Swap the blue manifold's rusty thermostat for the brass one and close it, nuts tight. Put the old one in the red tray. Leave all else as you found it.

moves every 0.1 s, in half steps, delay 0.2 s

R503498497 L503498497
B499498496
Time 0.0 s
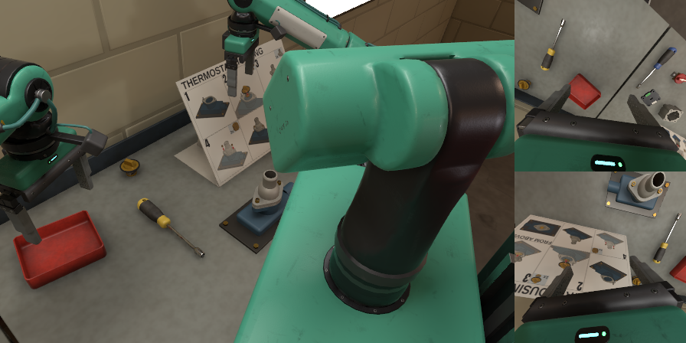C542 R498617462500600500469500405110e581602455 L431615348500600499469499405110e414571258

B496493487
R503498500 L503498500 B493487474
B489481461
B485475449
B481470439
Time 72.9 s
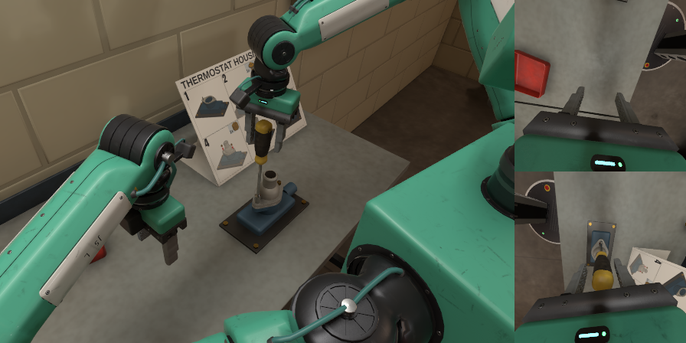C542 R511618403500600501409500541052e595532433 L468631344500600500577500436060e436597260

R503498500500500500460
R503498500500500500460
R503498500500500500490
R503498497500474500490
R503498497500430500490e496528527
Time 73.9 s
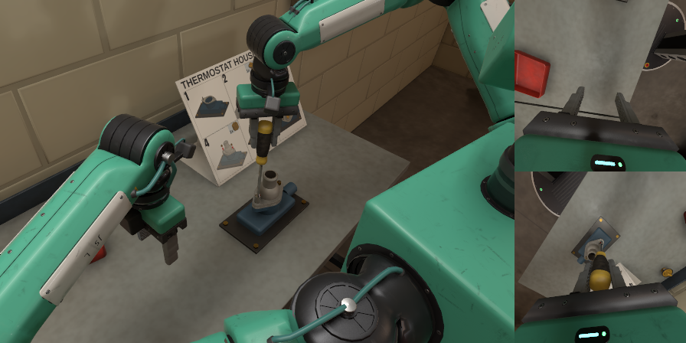C542 R511618403500600501409501458031e594542441 L468631344500600500577500436060e436597260

R504500499499386499500e493544527
R504500499499386499500
R503500497499388499500
R503500497499388499500e490542518
R503500497499388499500
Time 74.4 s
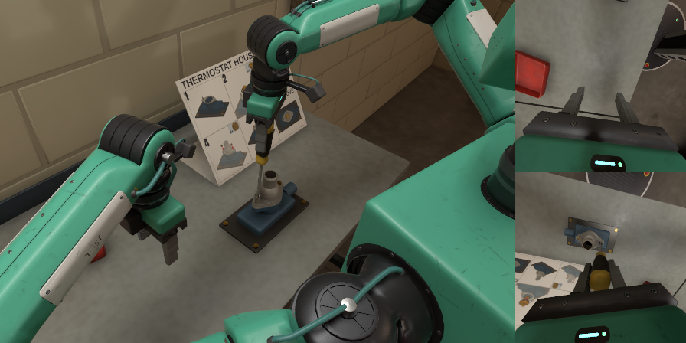C542 R511618403500600501489501401031e592553448 L468631344500600500577500436060e436597260

R503500497499386499500e492538514
R504500499497388497500
R504500499499388496500e490536513
R506500497499388496500
R506500497500386497500e490536510
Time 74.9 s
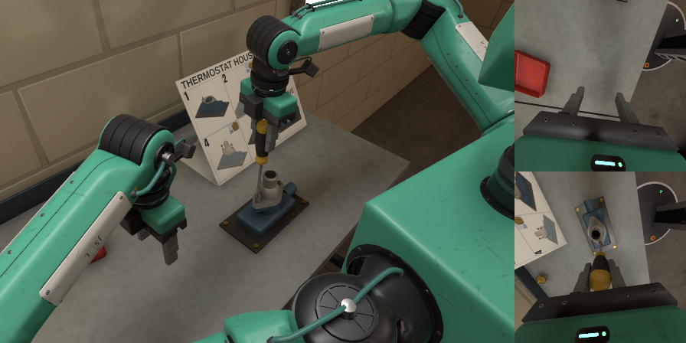C542 R511618403500600501580501440031e591562452 L468631344500600500577500436060e436597260

R506500497500386497500
R504500499500388497500e492528506
R504500499499388496500
R503500500500386497500
R503500500499388499500e493526504
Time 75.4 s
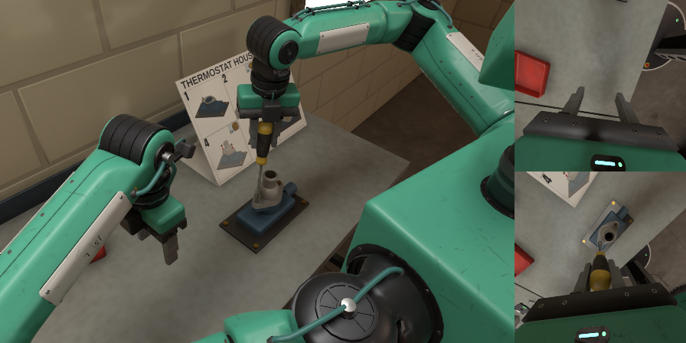C542 R511618403500600501592500539031e589570454 L468631344500600500577500436060e436597260

R504500499499388499500
R504500499499388499500
R504500499499386499500e492528503
R503500497499388499500
R503500497499412499500
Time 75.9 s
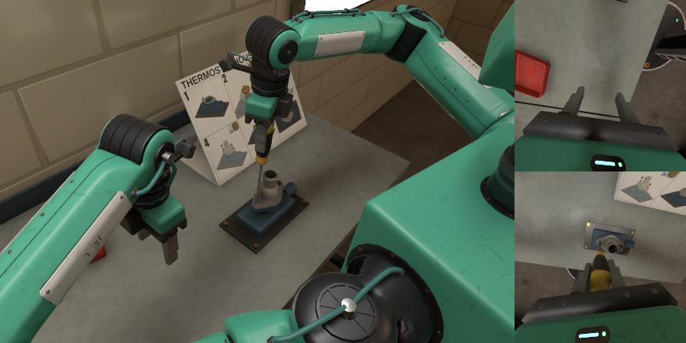C542 R511618403500600501514499599031e587577455 L468631344500600500577500436060e436597260

R503500497499456499500
R504500499497488500500
hold
hold
R503500497499500499521
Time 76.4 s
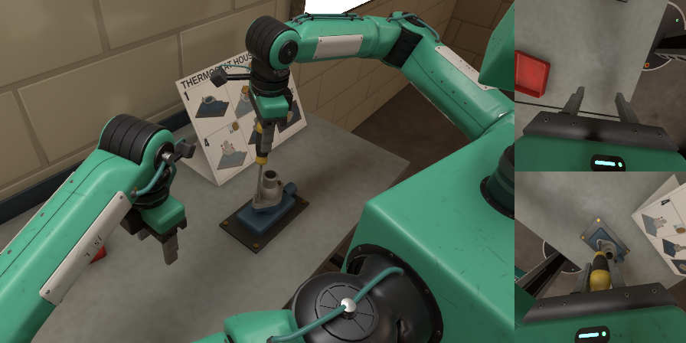C542 R511618403500600501474499597031e587580455 L468631344500600500577500436060e436597260

hold
hold
hold
R504498501499526501500e503492500
R503498500499570501500
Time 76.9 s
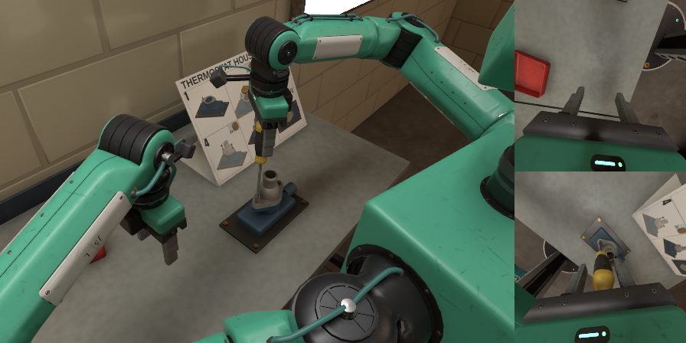C542 R511618403501600501474499596052e586580455 L468631344500600500577500436060e436597260

R504498499500600500500e507478499
R503498497501612501500
R503498500501612501500
R503498500501614501500e504476496
R504498501500614500500
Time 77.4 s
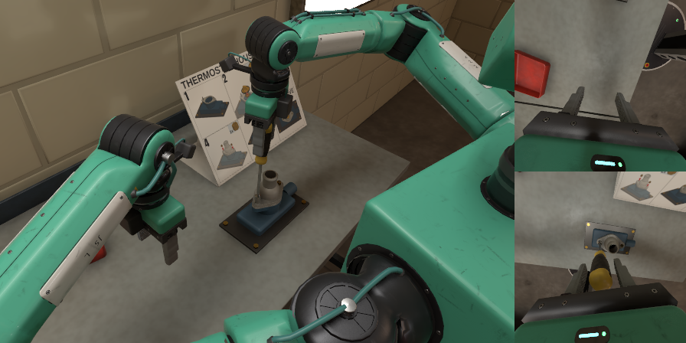C542 R511618403500600501555499584052e588575455 L468631344500600500577500436060e436597260

R503496500500612503500e506472494
R503498500500612503500
R504498499500612500500e504474493
R503498500500614500500
R501498499501612501500e504468490
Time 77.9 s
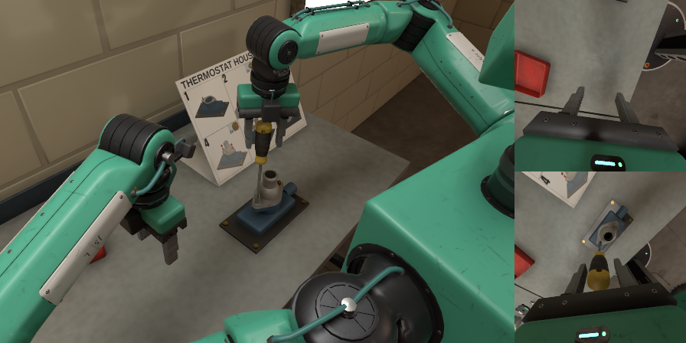C542 R511618403501600501600500495052e590568453 L468631344500600500577500436060e436597260

R503498500501612501500
R504498499499612501500e506468489
R503498500499612501500
R503498500501612501500e506466486
R503498500501614501500
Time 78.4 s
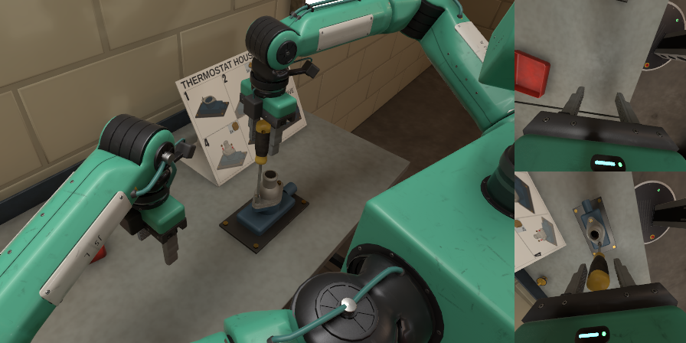C542 R511618403500600500548500412052e591559450 L468631344500600500577500436060e436597260

R504496499499612501500e506464483
R504498499499612501500
R503498500501614501500e503462477
R503498500500612500500
R503496500499612501500e503460475
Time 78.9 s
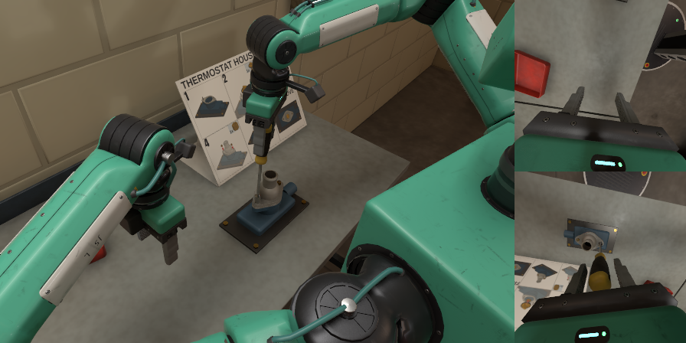C542 R511619403500600501448501415052e593549445 L468631344500600500577500436060e436597260

R503498500500612503500
R504498499501614501500e501456467
R504498499500612500500
R503496500501612501500e500458463
R503498500500588503500
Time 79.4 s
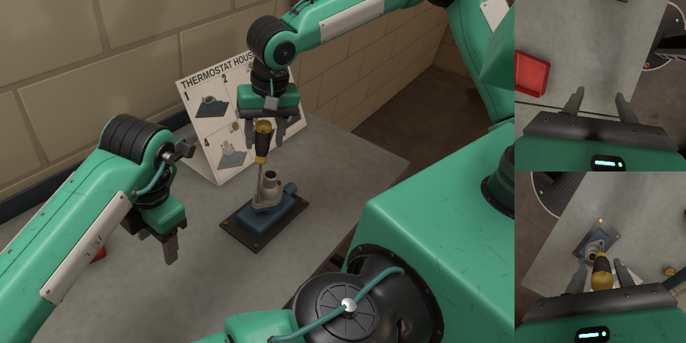C542 R511618403501600501400501501052e594538438 L468631344500600500577500436060e436597260

R503498500499546501500
hold
R503500500500500500500
R504498499500498500460
R504498499500498500460
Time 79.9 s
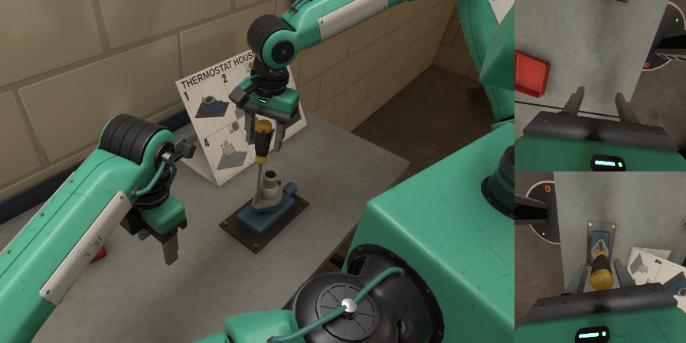C542 R511618403500600500409500541052e594534434 L468631344500600500577500436060e436597260

R503498500500500500463
hold
R503498500500476500500e496508504
R504498499500430500500
R504498499500398500500e494540534
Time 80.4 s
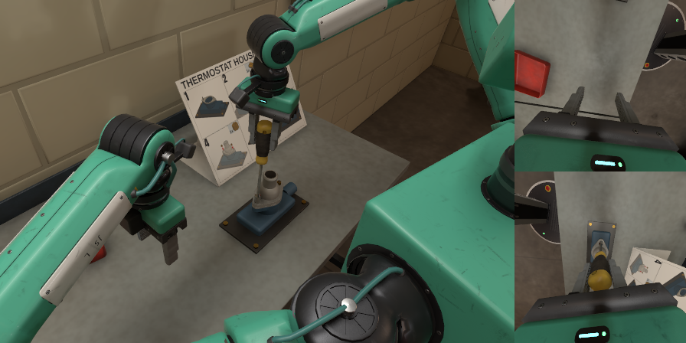C542 R511618403501600500406501534034e594534434 L468631344500600500577500436060e436597260

R504500499500390500500
R503500500499388499500
R503500497499388499500e492548531
R503500497499388499500
R503500497499388499500e493544524
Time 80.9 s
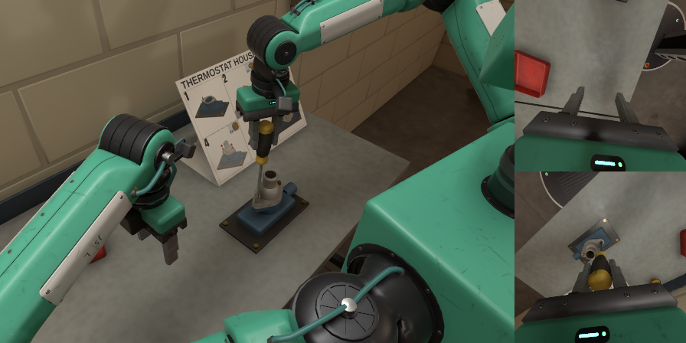C542 R511618403500600501419501441034e593545443 L468631344500600500577500436060e436597260

R504500499497386497500
R504500499497386497500e493542521
R504500499499386499500
R503500497499388499500
R503500497497388497500e490540516
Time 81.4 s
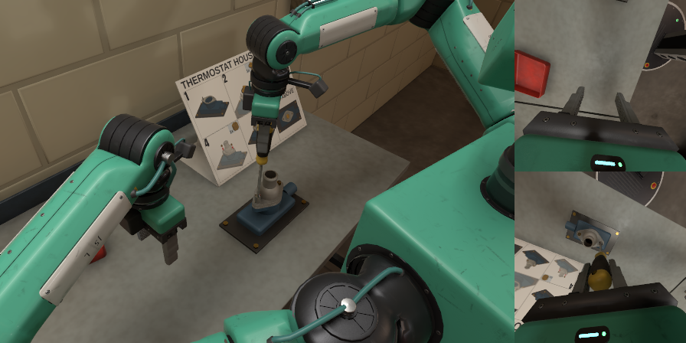C542 R511618403500600501510501401034e592555449 L468631344500600500577500436060e436597260

R503500497497386497500
R506500497497388497500e492536511
R506500497497388497500
R506500497497388497500e489536509
R506500497499386496500
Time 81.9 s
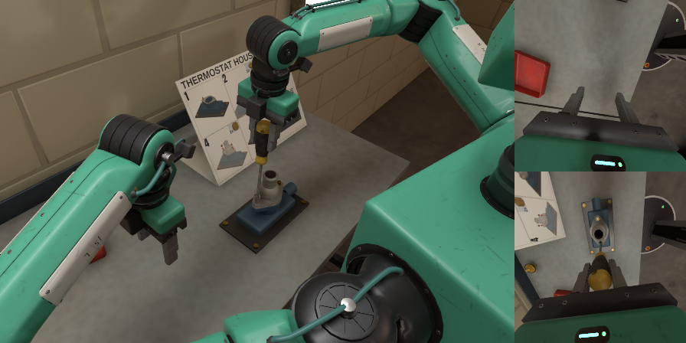C542 R511618403499600501590501457034e590565452 L468631344500600500577500436060e436597260

R506500497499388496500e489530506
R506500497499386496500
R506500497499386496500e490530504
R506500497499386496500
R504500499499388496500e492524503
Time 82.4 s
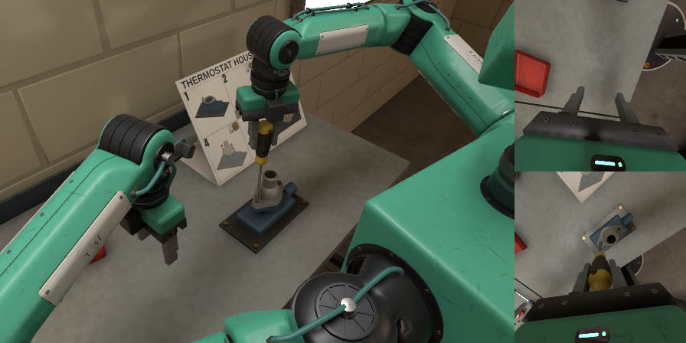C542 R511618403499600501582500557034e589572454 L468631344500600500577500436060e436597260

R504500499500388497500
R504500499500388497500
R504500499500388497500e490526501
R504500499500412497500
R504502499499456499500
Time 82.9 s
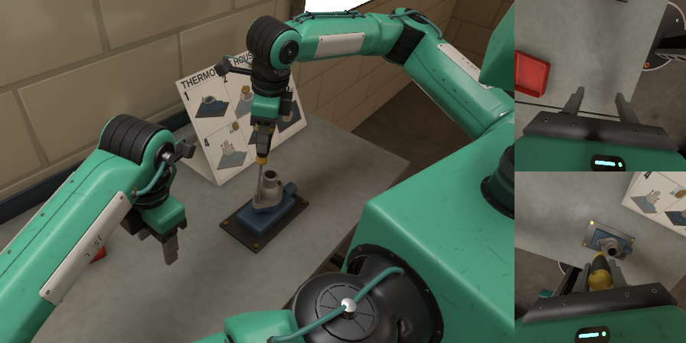C542 R511618403500600501493499600034e587579455 L468631344500600500577500436060e436597260

hold
hold
hold
R504502499499500499518
hold
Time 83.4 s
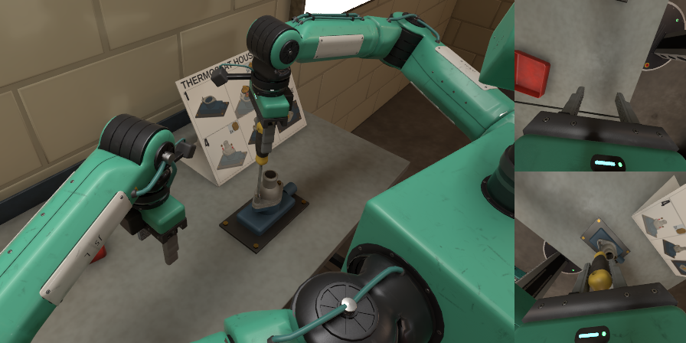C542 R511618403499600501474499596034e587580455 L468631344500600500577500436060e436597260

hold
hold
R503496500500526500500
R503496500500570500500e503482497
R503498500500602500500
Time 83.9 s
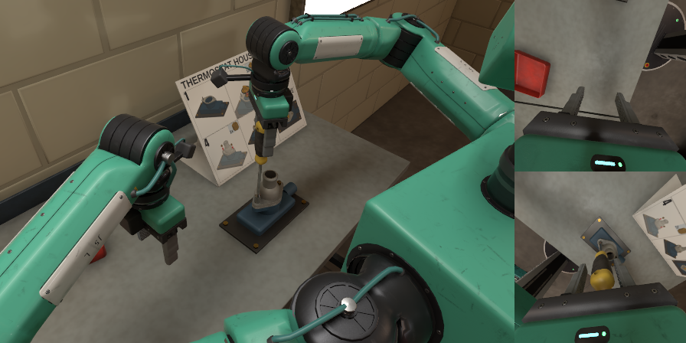C542 R511618403500600500480500598052e587580455 L468631344500600500577500436060e436597260

R504498499500612500500
R504498499501614501500e504476496
R503498500501612501500
R503498500501612501500e504476496
R503498500500612503500
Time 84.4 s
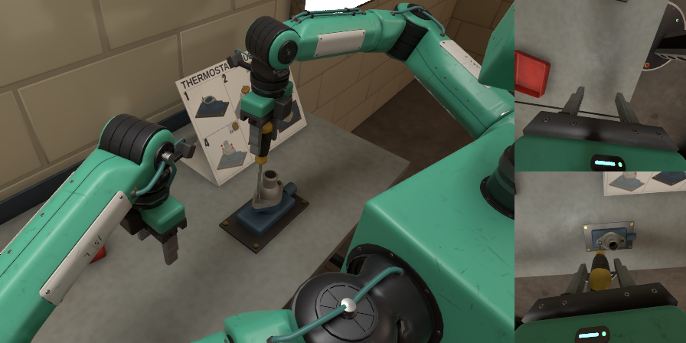C542 R511618403500600501571499571052e588574454 L468631344500600500577500436060e436597260

R503498500500612503500e506472494
R503498500500614500500
R503498500500614500500e504470490
R503498497499612501500
R504498499500614503500e507468490
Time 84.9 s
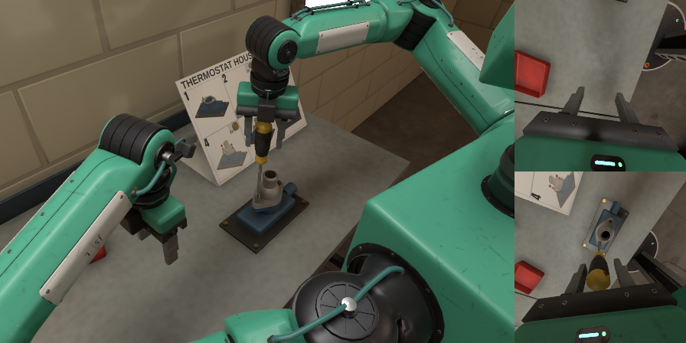C542 R511618403501600501597500475052e590566453 L468631344500600500577500436060e436597260

R503498500501612501500
R503498500500612500500e504466487
R503498500499612501500
R503496500501614501500
R504498499500612500500e503466483
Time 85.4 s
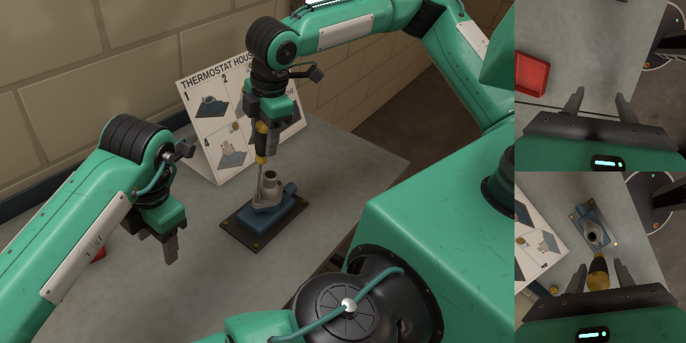C542 R511618403500600501528500404052e592558450 L468631344500600500577500436060e436597260

R504498499499614501500
R503498500500612503500e506462480
R503498500501612501500
R503498500500614500500e501460473
R503498500499614501500
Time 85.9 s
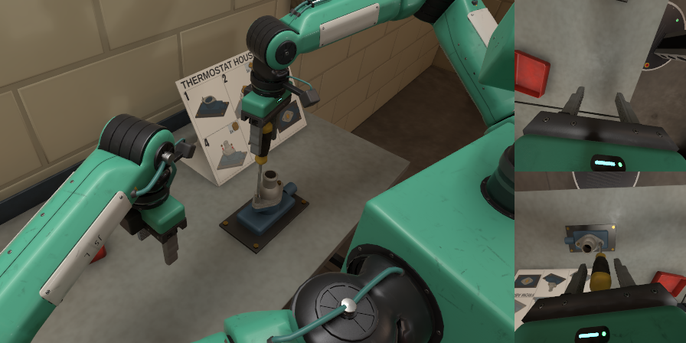C542 R511618403500600501432501427052e593548445 L468631344500600500577500436060e436597260

R503496500500614503500e503458472
R504498499501612501500
R504498499500612500500e500456463
R503498500499588501500
R503496500501544501500
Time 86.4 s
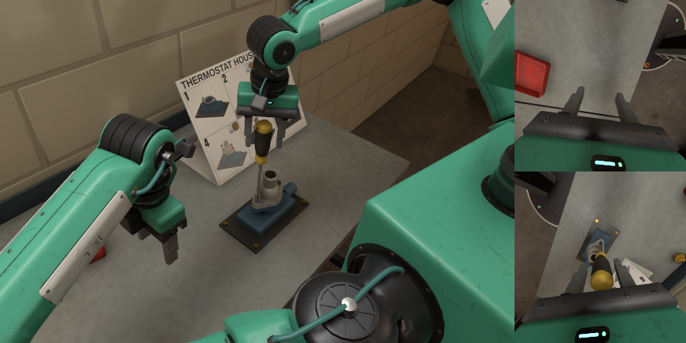C542 R511619403501600500402501522052e594536436 L468631344500600500577500436060e436597260

hold
R503498500500500500500
R503498500499498501460
R503498500500500500460
R504500499500500500460
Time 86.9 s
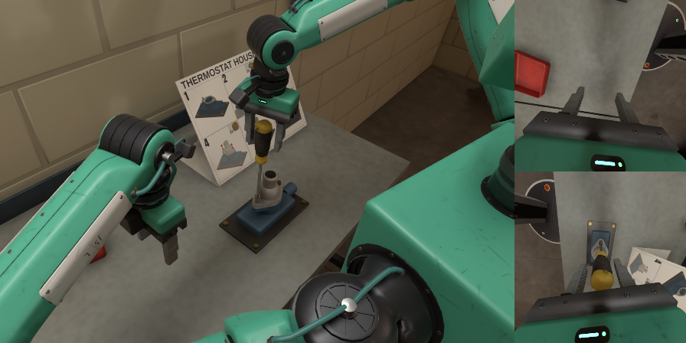C542 R511618403500600500409500540049e594534434 L468631344500600500577500436060e436597260

R504500499500500500490
R504500499500476500490
R503500500500432500490
R503500500499400499500e494542534
R503500500499390499500
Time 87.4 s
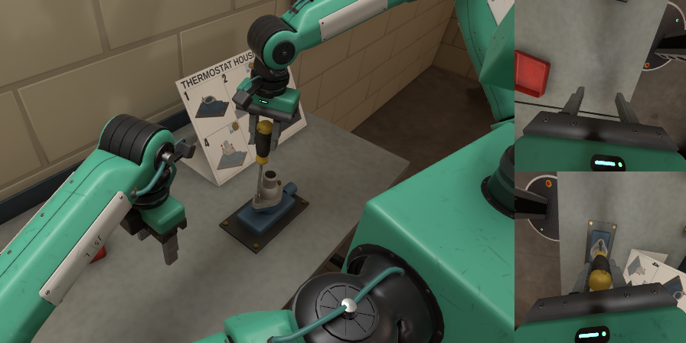C542 R511618403500600501402500520034e594537437 L468631344500600500577500436060e436597260

R503500497499390499500
R503500497499390499500e493546530
R504500499497388497500
R504500499497388497500e493546527
R504500499499390499500
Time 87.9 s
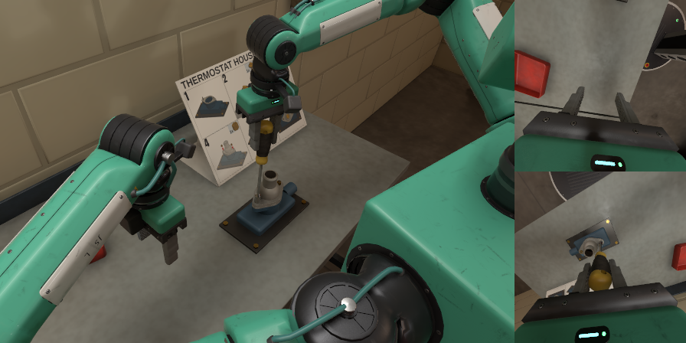C542 R511618403500600501431501428034e593547445 L468631344500600500577500436060e436597260

R504500499499390499500e492542520
R504500499499388499500
R504500499499390499500e490540516
R504500499497392497500
R504502499497390497500e490538513
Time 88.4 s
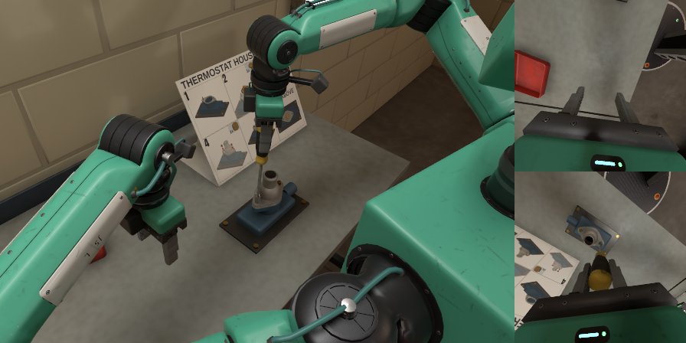C542 R511618403500600501526502403034e592557450 L468631344500600500577500436060e436597260

R503502497497390497500
R504502496499390499500
R506502497497388497500e490536510
R504502499497390497500
R506502497497416497500
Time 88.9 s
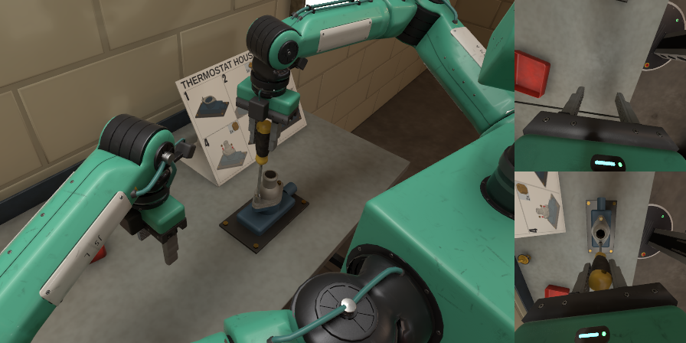C542 R511618403499600502596501471034e590566453 L468631344500600500577500436060e436597260

R506502497497458497500
hold
hold
R504484499
R504464499
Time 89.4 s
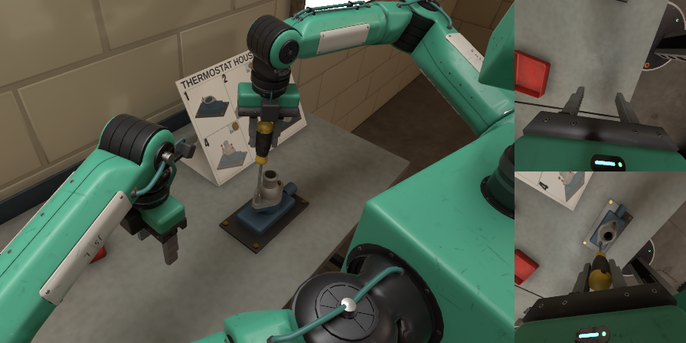C542 R511618403499600501600501509034e589570454 L468631344500600500577500436060e436597260

R506434497500510497500e500462486
R506418497501522499500e504448482
R504422501501550501500e507448482
R506440503499576501500e513454484
R510462510499588501500e518458487
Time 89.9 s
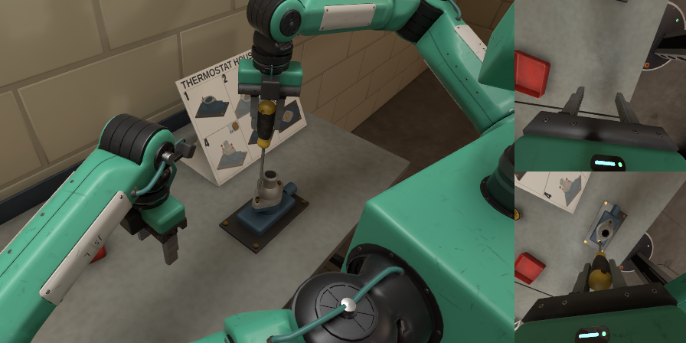C542 R511603403500600501600500491034e590560450 L468631344500600500577500436060e436597260

R516476516501592501500e524464493
R523486520501592501500e530472498
R527492524500592500500e537472500
R527496527500590500500e537474500
R528498528500592500500e538476498
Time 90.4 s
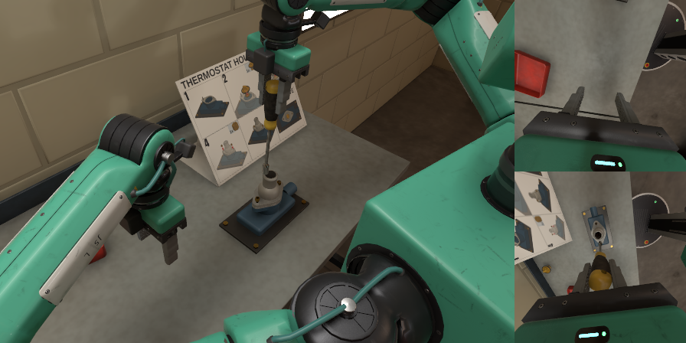C542 R515597407500600501560500420034e598550449 L468631344500600500577500436060e436597260

R528498528501592501500e538476498
R528498528501592501500e540476497
R527502524500590500500e534476494
R524508521499592501500e530478493
R518516518501594501500e524480493
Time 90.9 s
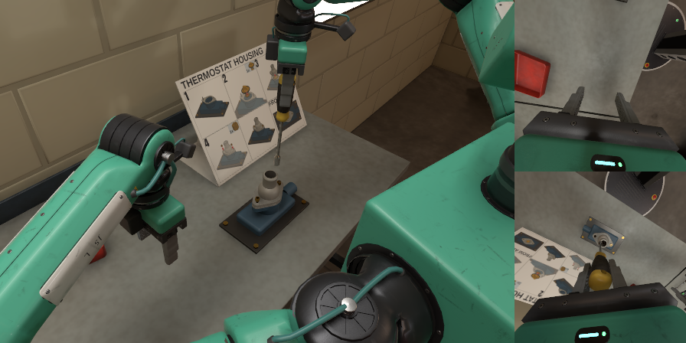C542 R522597415501600501481501402034e609543448 L468631344500600500577500436060e436597260

R517526514501592501500e517482491
R514532511500592500500e513482490
R513534510499586501500e508486491
R509544506501560501500e500496497
R507550501500530500500e493508504
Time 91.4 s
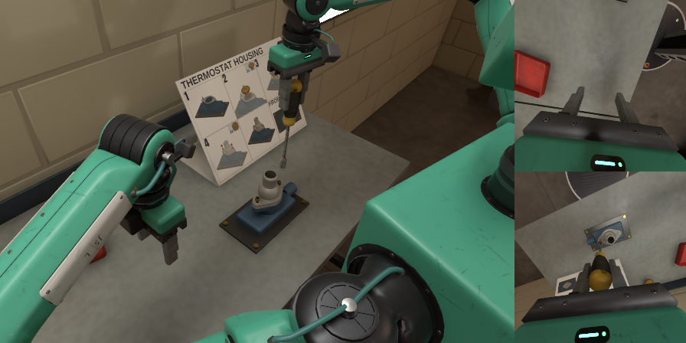C542 R525605419501600500414501449034e614538446 L468631344500600500577500436060e436597260

R504534501
R503512500500502500500
hold
hold
R499492499500504500500
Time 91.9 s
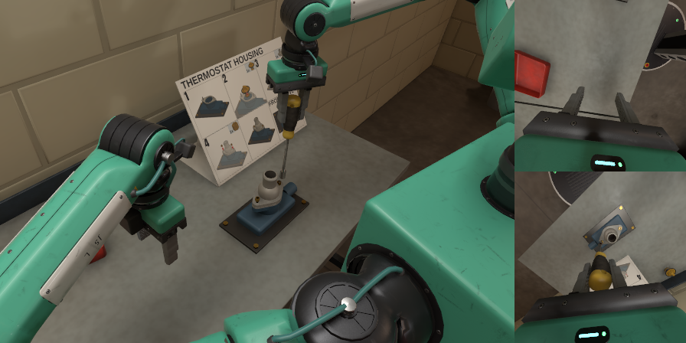C542 R525612419501600501408501462034e613539446 L468631344500600500577500436060e436597260

R494492500500508500500
R494500500
R500510500
R504516499
R504520499
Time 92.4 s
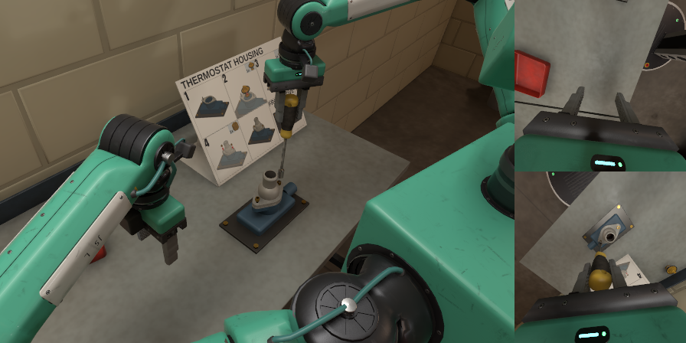C542 R524613419501600501406501465034e611539446 L468631344500600500577500436060e436597260

R504520499
R503518500
R503510500
hold
hold
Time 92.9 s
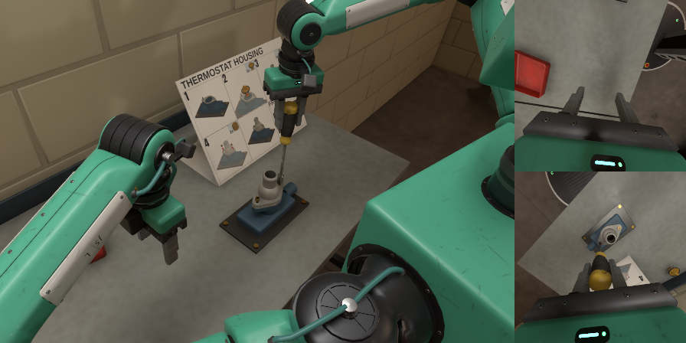C542 R524616419501600501406501465034e611541447 L468631344500600500577500436060e436597260

hold
R501504501
R500500500
R499498501
R496498501
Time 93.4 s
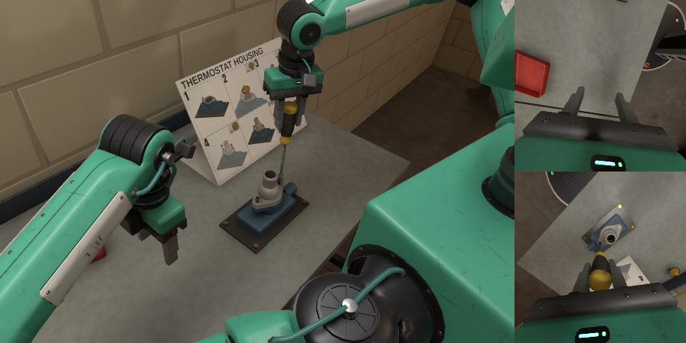C542 R524616419501600500406501465034e610541447 L468631344500600500577500436060e436597260

R496498501500502503500
R497498500
R508498500
R520498500
R511498494e501494496
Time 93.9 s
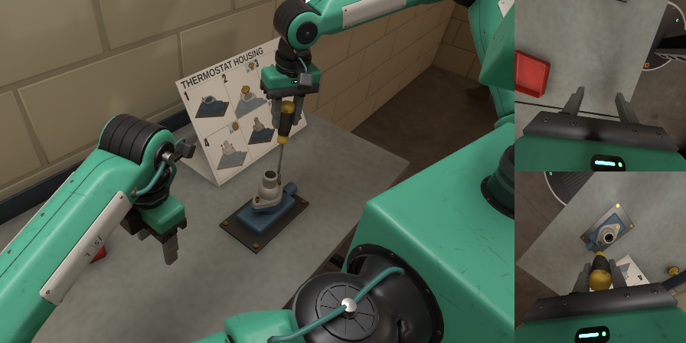C542 R523616419500600500406500466034e610541447 L468631344500600500577500436060e436597260

R496500487
R493504493
R501510504
hold
hold
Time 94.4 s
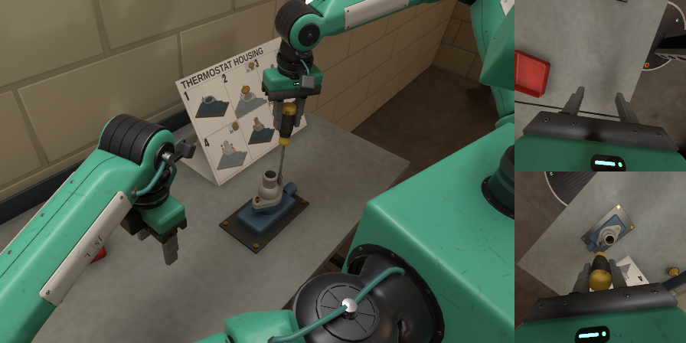C542 R523616418501600500406501466034e610540446 L468631344500600500577500436060e436597260

R504510504
hold
hold
R504504504
R507498507
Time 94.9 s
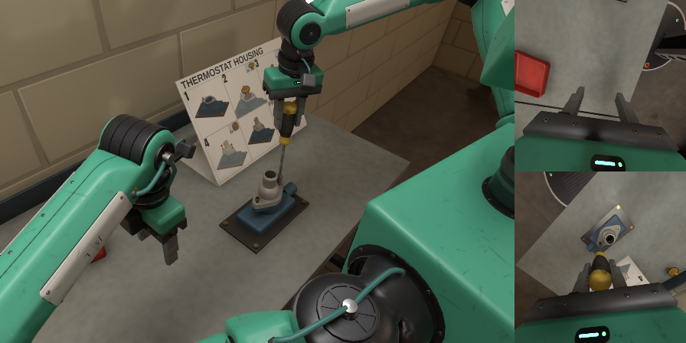C542 R524616419500600500406500466034e611541447 L468631344500600500577500436060e436597260

R507498510
R507498510
R509498508
R509498506
R504498493
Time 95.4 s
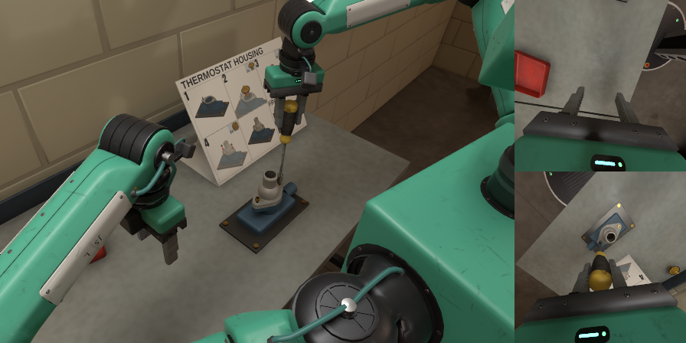C542 R525616421500600500406500466034e612541447 L468631344500600500577500436060e436597260

R500498483
R496498493
R493498510
R499504510
R507508499
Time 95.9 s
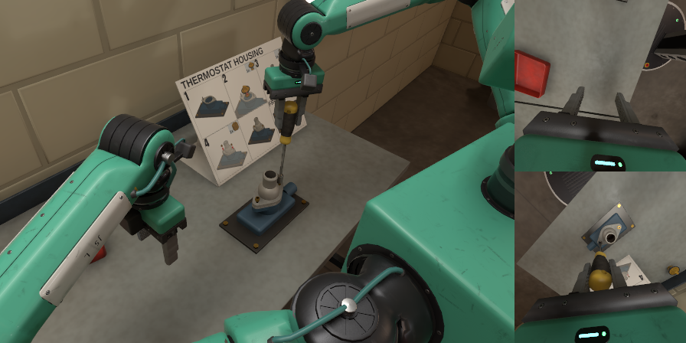C542 R524616420500600500406500466034e611541447 L468631344500600500577500436060e436597260

R510510493
hold
hold
hold
R507504496
